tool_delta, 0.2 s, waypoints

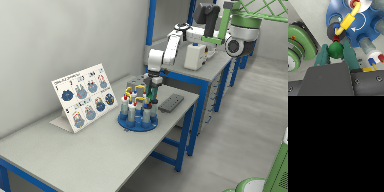R 95 578 1241, 0 100 0, -73 0 69, 31. Base. Camera 1583, 4 42 90, 100 -10 0

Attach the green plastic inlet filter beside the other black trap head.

R500500506500500500494 B500500500
